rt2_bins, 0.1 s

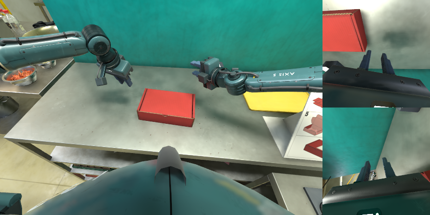R 624 -117 168, 83 47 -29, -15 -32 -94, 36. L 547 173 143, 32 -13 -94, 39 92 1, 30. Base. Head 3 49. Camera 107 4 498, 65 3 -76, 5 -100 0

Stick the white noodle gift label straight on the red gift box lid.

0 132 108 120 135 133 105 172 128 128 128 128 128 128 185 128 128 128 128 128
